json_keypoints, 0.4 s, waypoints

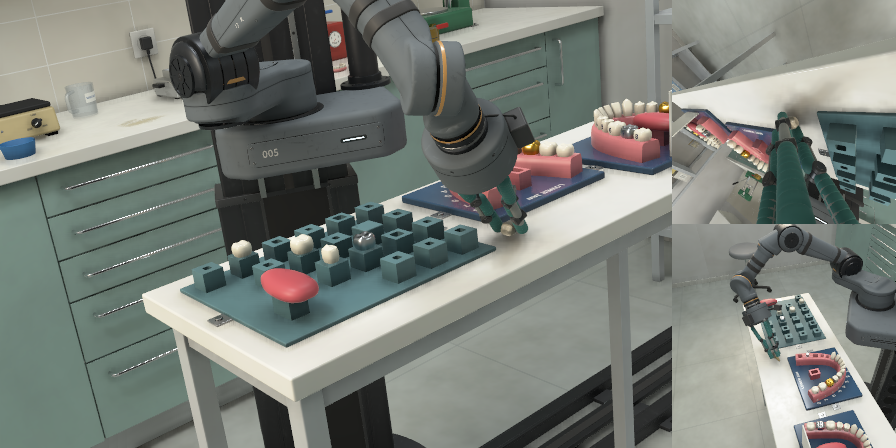R 410 264 -5, -50 40 -77, 60 -48 -64, 22. Base. Camera 1458 -62 390, -94 9 -32, 14 98 -14
{"arm": {"points": [470.5, 215.7, 86.7, 397.7, 273.9, 8.2, 422.8, 253.8, -18.7]}, "base": [0.0, 0.0, 0.000]}

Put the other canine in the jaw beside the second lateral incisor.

{"arm": {"points": [470.9, 215.6, 136.7, 399.3, 273.0, 57.0, 422.2, 254.7, 32.4]}}
